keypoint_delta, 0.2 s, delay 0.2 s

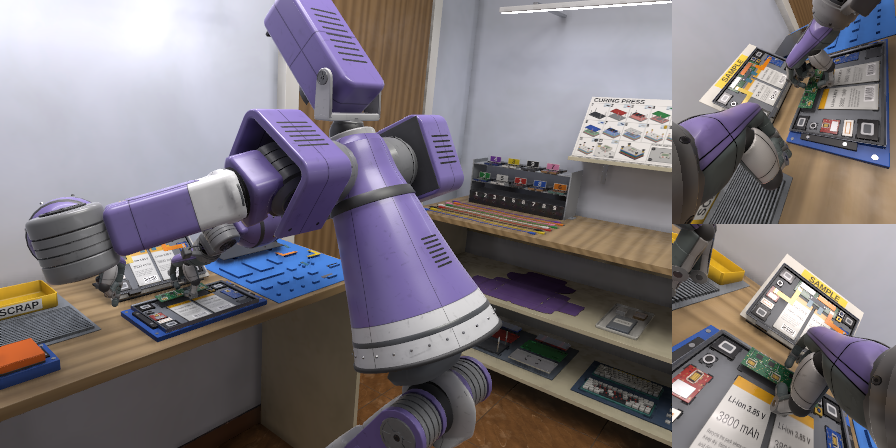R -349 491 1123, -11 99 5, -74 -12 67, 16, tips 17 25 107, 18 67 108, 7 45 64, -10 42 57. L -454 455 982, 0 100 -2, 5 -2 -100, 0, tips 21 -44 80, 17 -48 125, 7 -43 74, -10 -40 66. Base. Camera 1316, 1 25 97, 100 -5 0

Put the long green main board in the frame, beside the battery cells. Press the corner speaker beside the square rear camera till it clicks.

R501502501488498510511501489t499503498i501495498m500500500r500499501 L491500490500499500500499500t501500500i500500500m500500500r500499500 B500500500
